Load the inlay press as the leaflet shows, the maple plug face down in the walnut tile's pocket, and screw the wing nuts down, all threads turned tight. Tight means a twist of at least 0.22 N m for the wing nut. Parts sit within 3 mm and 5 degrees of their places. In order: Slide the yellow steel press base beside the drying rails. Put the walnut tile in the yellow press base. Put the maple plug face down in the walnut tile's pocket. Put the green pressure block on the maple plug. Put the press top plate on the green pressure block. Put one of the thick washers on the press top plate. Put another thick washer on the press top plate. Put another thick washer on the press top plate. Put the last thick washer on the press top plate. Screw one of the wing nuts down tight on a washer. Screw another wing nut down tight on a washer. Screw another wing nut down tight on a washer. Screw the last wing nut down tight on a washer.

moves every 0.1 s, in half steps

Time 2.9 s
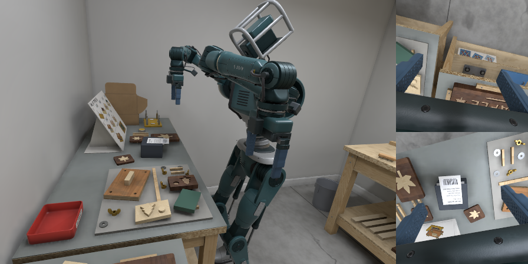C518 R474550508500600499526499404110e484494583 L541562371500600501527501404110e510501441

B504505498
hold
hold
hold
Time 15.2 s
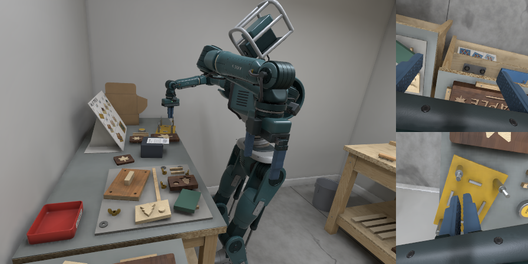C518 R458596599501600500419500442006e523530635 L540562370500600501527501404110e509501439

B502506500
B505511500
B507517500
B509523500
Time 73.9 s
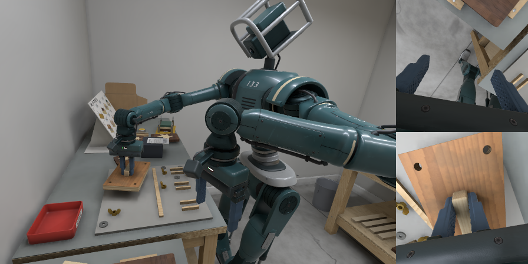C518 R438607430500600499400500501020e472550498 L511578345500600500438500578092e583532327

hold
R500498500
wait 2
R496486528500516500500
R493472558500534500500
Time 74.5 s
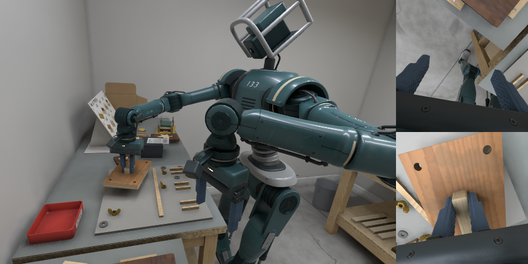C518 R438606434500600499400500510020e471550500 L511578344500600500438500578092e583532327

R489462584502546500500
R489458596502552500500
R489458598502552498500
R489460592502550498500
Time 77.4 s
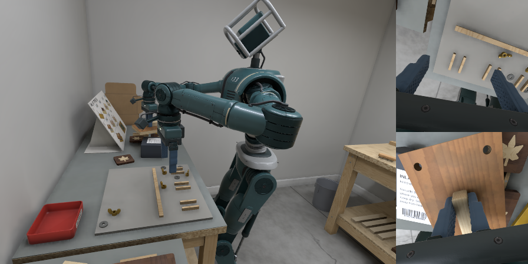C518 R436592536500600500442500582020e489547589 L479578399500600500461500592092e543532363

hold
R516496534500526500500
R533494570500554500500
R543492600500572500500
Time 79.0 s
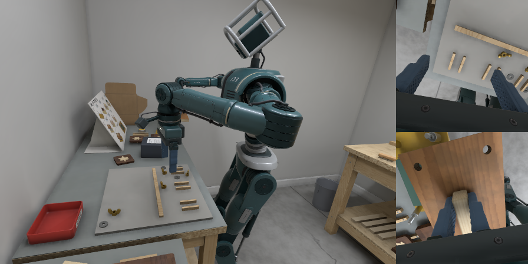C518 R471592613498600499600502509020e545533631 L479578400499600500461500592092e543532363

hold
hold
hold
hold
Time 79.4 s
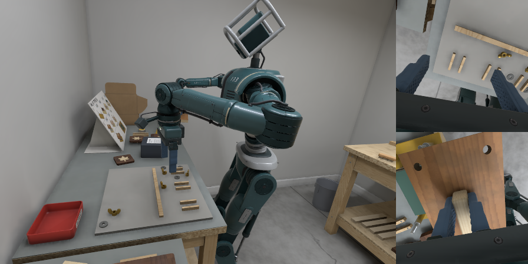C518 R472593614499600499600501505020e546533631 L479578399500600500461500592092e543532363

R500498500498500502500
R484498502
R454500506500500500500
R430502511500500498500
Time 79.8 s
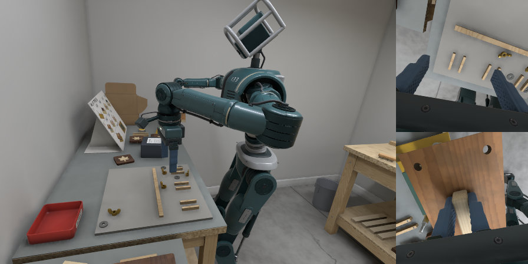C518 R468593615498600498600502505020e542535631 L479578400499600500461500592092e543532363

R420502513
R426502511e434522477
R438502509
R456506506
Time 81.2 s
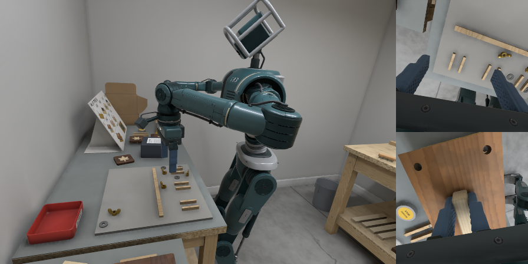C518 R449598618499600498600501505020e525543625 L479578400500600500461500592092e543533363

hold
hold
R500496498
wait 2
R500498500
R500500500
R500510500
R500520498
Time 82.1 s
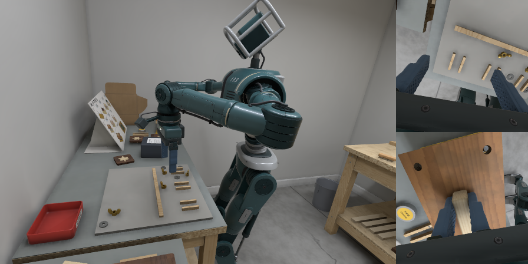C518 R449600618499600498600501505020e525543624 L479578399500600500461500592092e543533363

R500522498
R500518498
R502512498
R502508498500500500518
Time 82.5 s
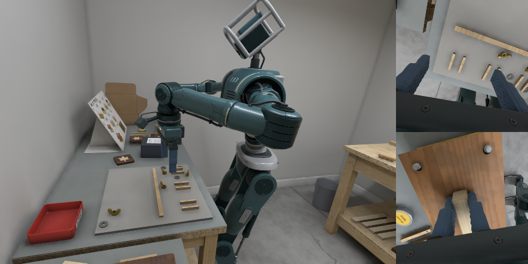C518 R449604618499600499600501505020e525544624 L479578400500600500461500592092e543533363

R500504498
hold
hold
R500496500
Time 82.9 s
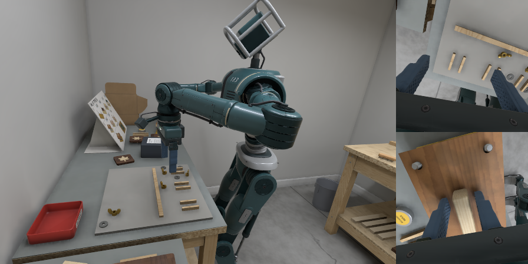C518 R449604618499600498600501505038e525545624 L479578399499600500461500592092e543533363

R500468488500498500500
R500442468500494500497
R497446428500488500500
R495464392500480500500
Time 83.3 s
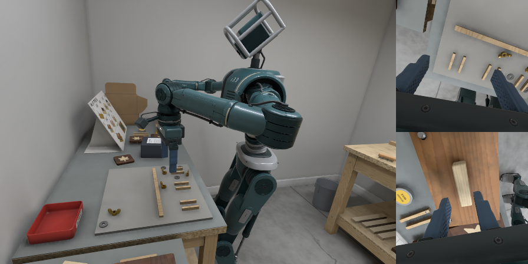C518 R449594607499600498599502512035e524543624 L479578399499600500461500592092e543533363

R493484372500478498500
R493494368500478498500
R493498368500478500500
R493500368500478502500
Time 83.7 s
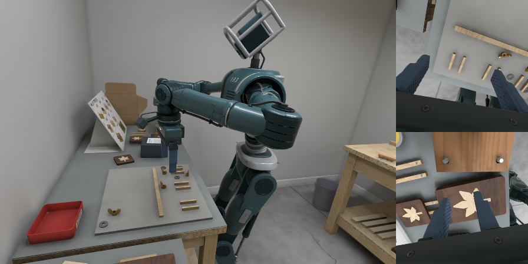C518 R447592578499600499596501529035e514546618 L479578399500600500461500592092e543533363

R495500368500476500500
R497502366500476500500
R503504366498478500500
R509508368498478500500
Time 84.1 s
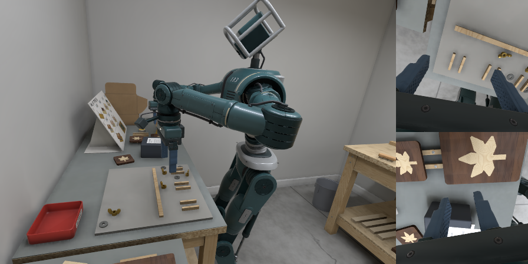C518 R447593549499600499589501545035e500550605 L479578399500600500461500592092e543533363

R517510370500478500500e449508429
R523514372500478500500
R529518374500478500500
R535522374498478500500
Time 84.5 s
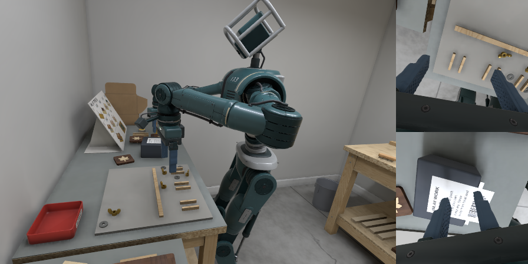C518 R452596521500600500581500559035e490553588 L479578399500600500461500592092e543532363

R537522374498476500500
R537522376500476502500
R537524376500478502500
R537526376500478500500
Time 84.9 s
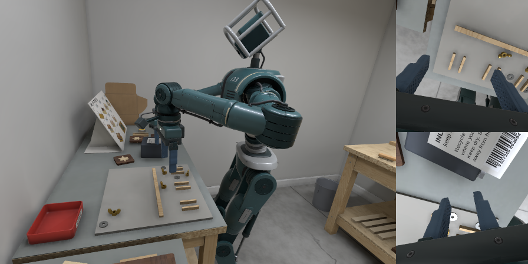C518 R460602493499600500569501572035e484556567 L479578399500600500461500592092e543532363

R537532384500478500500
R531540398498480500500
R521554428498482500500
R512560460498486500500
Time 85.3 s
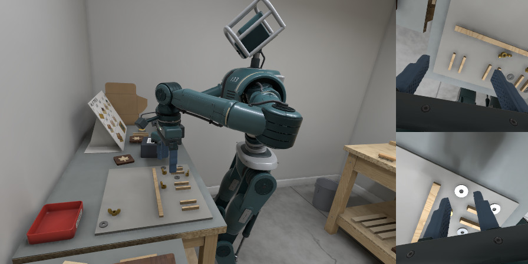C518 R466612474500600500558500582035e485559548 L479578399499600500461500592092e543532363

R506540486
R500512498500498502500
hold
R500500500500500500500
R500502502
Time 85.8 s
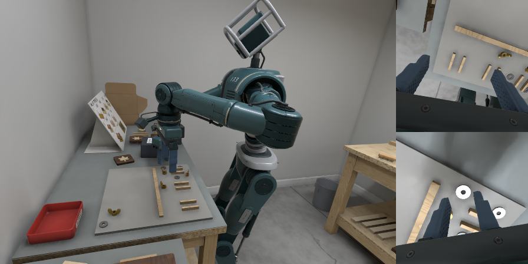C518 R466615473499600500556501583035e486561546 L479578399499600500461500592092e543532363

R500518502500500498500
R502532504
R502532502
R500524500
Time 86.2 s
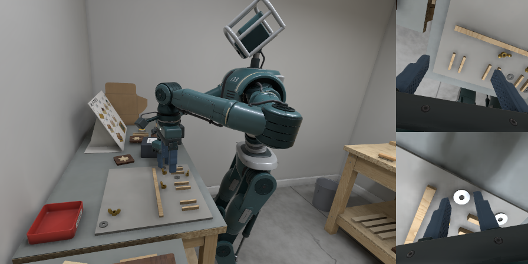C518 R466620473500600500556500583035e487563546 L479578399500600500461500592092e543532363

R500516500
R500510500
hold
hold
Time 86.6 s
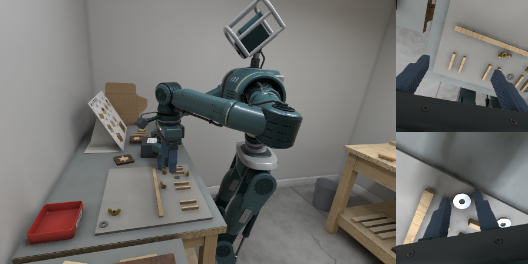C518 R466623473500600500556500583035e487564546 L479578399499600500461500592092e543532363

R500498500500500500480
hold
R500500500
hold
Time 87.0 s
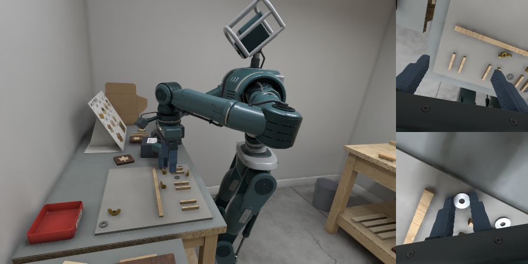C518 R466623473500600500556500583023e487564546 L479578399499600500461500592092e543532363

R500498500
R500484500
R500468500498500500490
R500456502
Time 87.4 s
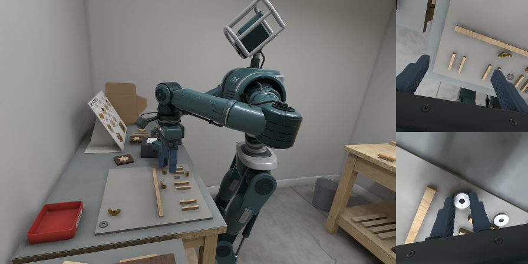C518 R466619473500600499556501583022e486563546 L479578399500600500461500592092e543532363

R498454502
R498468498
hold
hold
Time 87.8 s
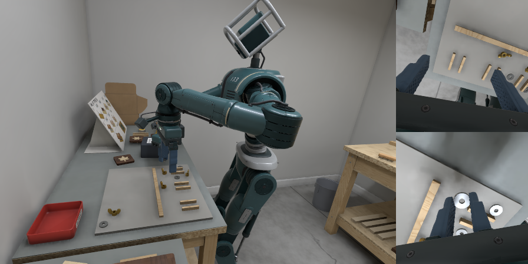C518 R466613473500600499556501583022e485560547 L479578399499600500461500592092e543532363

hold
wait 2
R496468512500506500500
R490438530500514500500
R477438564500518500500
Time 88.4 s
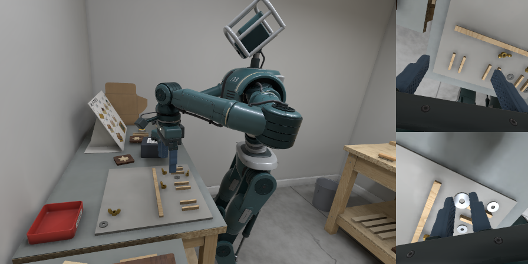C518 R465608475500600499559501581022e484558550 L479578399500600500461500592092e543532363

R465456594502522498500
R457472612502524498500
R457482618500524498500
R457486620500524500500
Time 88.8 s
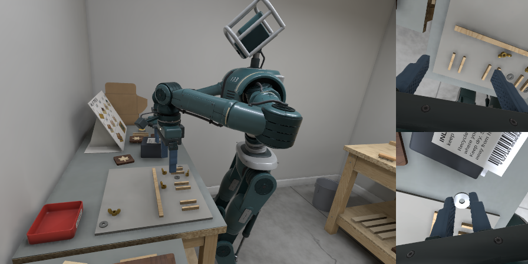C518 R457599499500600499573501568022e484555569 L479578399499600500461500592092e543532363

R457488620502524500500
R457490620502524500500
R455488618502524500500
R459490620502524500500
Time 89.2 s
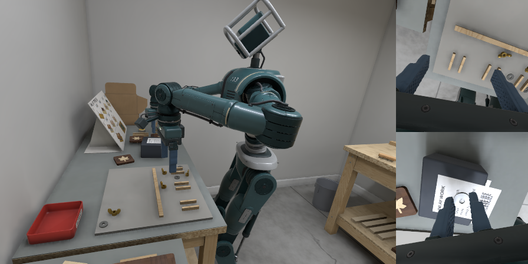C518 R448596526500600499584500554022e489552588 L479578399499600500461500592092e543532363

R461490622500524500500
R467492622500524500500
R473492624502524500500
R481494626502522500500
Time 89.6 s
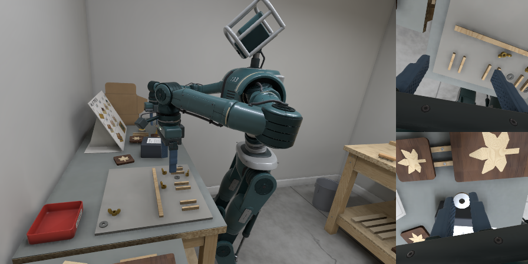C518 R441594553500600499593500538022e497549601 L479578399499600500461500592092e543532363

R485496626500522500500
R489500626500524500500
R493500628502524500500
R497500628502524500500
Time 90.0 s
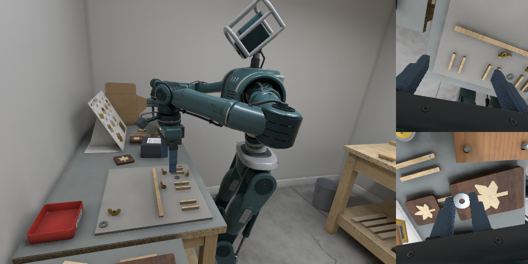C518 R438593580500600499598500521022e506546612 L479578399499600500461500592092e543532363

R497500628500524500500
R495500626500524500500
R495500626502524500500
R495502620502522500500
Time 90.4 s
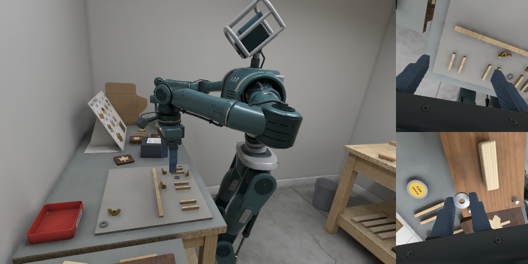C518 R438594608500600499600500503022e512544617 L479578399499600500461500592092e543532363

R497506612502522500500
R497520588502518502500
R497528560502514502500
R498522530
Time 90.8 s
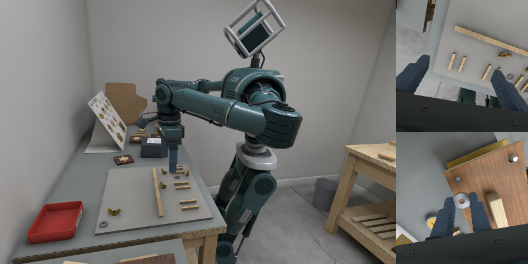C518 R437597628500600499599500489022e512544617 L479578400499600500461500592092e543532363

R498508508500502500500
R500500500
hold
R500502502
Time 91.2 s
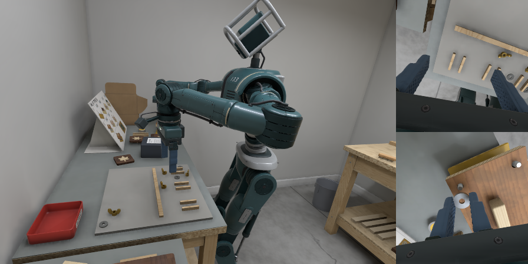C518 R437598629500600499599500488022e512544617 L479578399499600500461500592092e543532363

R502508510
R502512518502500500500
R502514516
R500512506
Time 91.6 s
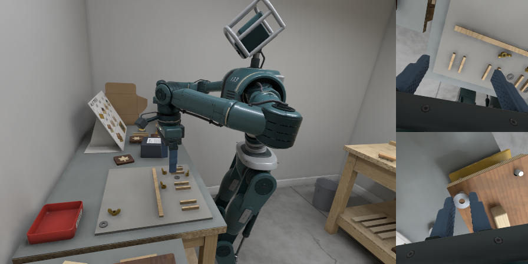C518 R437600632499600500599501488022e511544616 L479578399499600500461500592092e543532363

R500512500
R500512498
hold
hold
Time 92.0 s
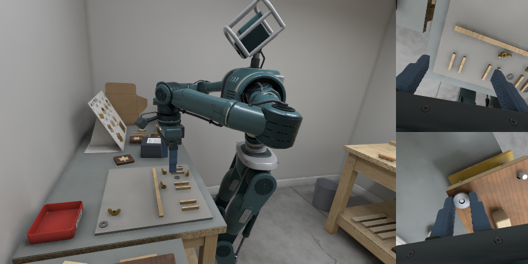C518 R438603632500600500599500488022e511545616 L479578400499600500461500592092e543532363

hold
R500506500
R500510500
R500510500
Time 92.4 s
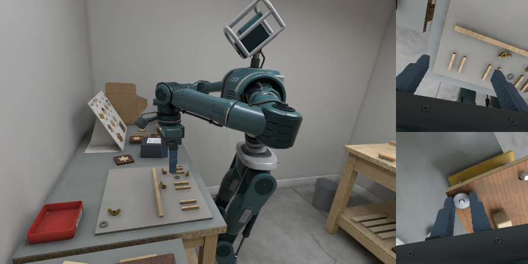C518 R437604632499600500599501488022e511546616 L479578399499600500461500592092e543532363

R500506500500500500512
hold
hold
hold
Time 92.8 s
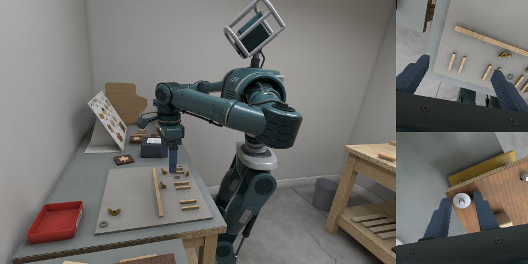C518 R437605632499600500599501488034e511546616 L479578399499600500461500592092e543532363

R500494500500498500500
R502464496500490500500
R504434486500478500500
R514428452500458500500
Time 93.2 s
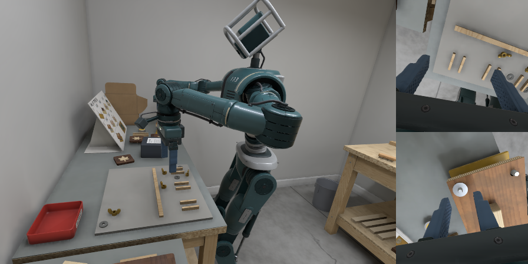C518 R438595629499600500600501500034e512543617 L479578399500600500461500592092e543532363

R523444414500438500500
R529474390500428498500
R533498380498426498500
R533514376498424498500
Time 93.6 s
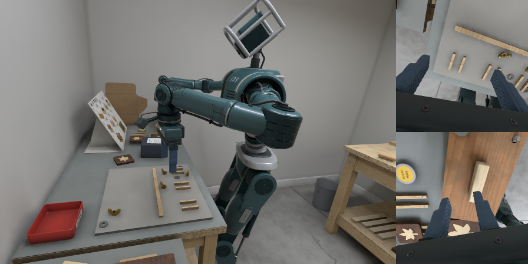C518 R445590606499600501586501551034e518542621 L479578399500600500461500592092e543532363

R533518376498424498500
R533518374498424498500
R533518374498426498500
R533518374500426498500
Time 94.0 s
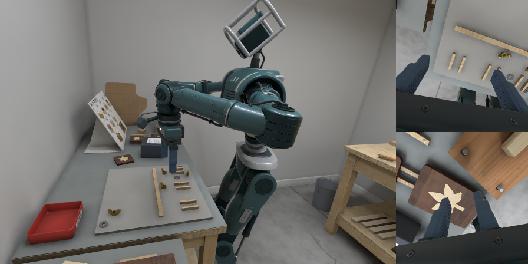C518 R451594578499600500545500589034e516545619 L479578399500600500461500592092e543532363

R533518376500426498500
R533518376498426498500
R533518376498426498500
R533518376498426500500
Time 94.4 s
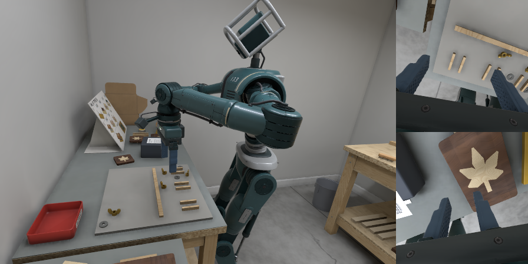C518 R458598551500600500489500599034e507550611 L479578399500600500461500592092e543532363

R533516378500426500500
R533516378500426498500e445512431
R533516376498426498500
R531516376498426500500
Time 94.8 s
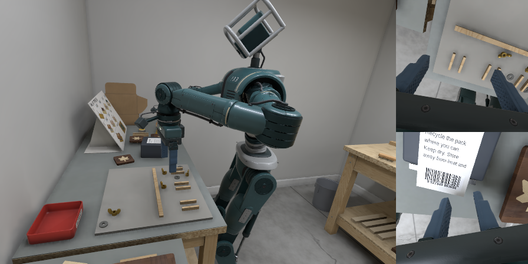C518 R465602524500600500438500578034e495554596 L479578399499600500461500592092e543532363

R533516378500426500500
R533514378500426500500
R533516378498428500500
R533516376498426498500
